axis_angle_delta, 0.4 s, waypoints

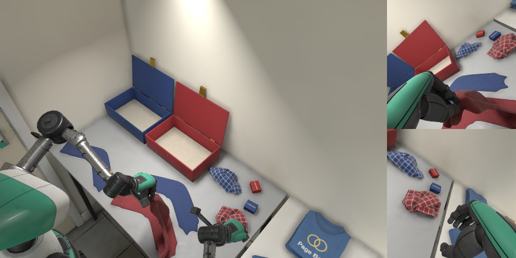R 531 -340 157, 0 0 -100, 99 -17 0, 40, tips 15 19 124, 21 74 125, 4 74 125, -13 74 122, -28 77 109. L 430 -38 225, 0 1 -100, -100 -10 0, 0, tips 15 -37 125, 22 -52 126, 1 -50 126, -12 -47 122, -28 -49 109. Base. Camera 116 -561 1205, 50 47 -73, 67 -74 -1

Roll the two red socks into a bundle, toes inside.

right position: 0.0 0.0 0.0; rotation: -0.81 -0.53 0.23 0.6; gripper: 4.0; thumb: -0.1 -0.1 0.0; index: 0.0 0.1 0.0; middle: 0.0 0.0 -0.1; ring: 0.0 0.0 0.0; little: 0.0 0.0 0.0
left position: 0.3 0.6 -0.4; thumb: 0.4 -3.6 -1.9; index: -0.3 2.0 -0.9; middle: 0.3 1.0 -0.6; ring: 0.0 -0.1 0.0; little: 0.0 -0.1 0.0
base: 0.0 0.0 0.0
